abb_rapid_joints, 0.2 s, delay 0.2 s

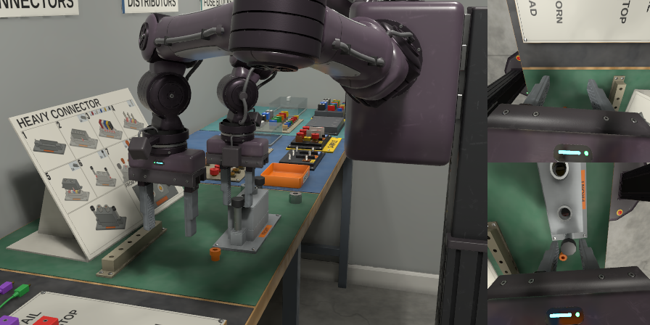R joints 132 -11 -123 110 -38 26 -58, 334 83 98, 0 0 -100, -100 2 0, 33. L joints 138 72 -137 126 -82 11 -136, 372 322 131, 0 0 -100, 100 -9 0, 63. Torso joints 739. Base. Camera 11 1108 464, 28 -92 -26, -96 -29 0
T_ROB_R: MoveAbsJ [132.2,-11.3,-122.6,109.8,-38.1,26.3,-57.8], vmax, fine, tool0;
T_ROB_R: g_MoveTo 33.4;
T_ROB_L: MoveAbsJ [138.3,71.8,-136.5,125.9,-82.3,11.1,-136.4], vmax, fine, tool0;
T_ROB_L: g_MoveTo 62.9;
Set_torso [738.7];
Set_base [0.0,0.0,0.0];

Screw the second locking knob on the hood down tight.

T_ROB_R: MoveAbsJ [132.7,-11.6,-122.7,109.7,-37.7,26.7,-108.7], vmax, fine, tool0;
T_ROB_L: MoveAbsJ [138.5,71.8,-136.4,125.9,-82.5,11.2,-136.4], vmax, fine, tool0;
Set_torso [737.9];
